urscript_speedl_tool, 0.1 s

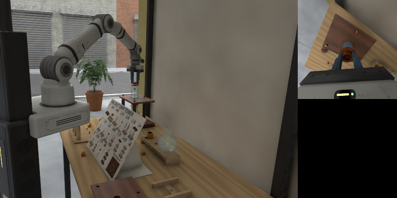R -89 266 1700, 0 100 -1, 90 -1 -44, 31. Base. Camera 1293, 1 22 98, 100 -3 0

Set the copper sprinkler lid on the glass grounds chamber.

speedl(in_tool([-0.009, 0.000, 0.018, 0.00, 0.00, 0.00]), a=5)
rq_move(198)
set_base([0.000, 0.000, 0.00])
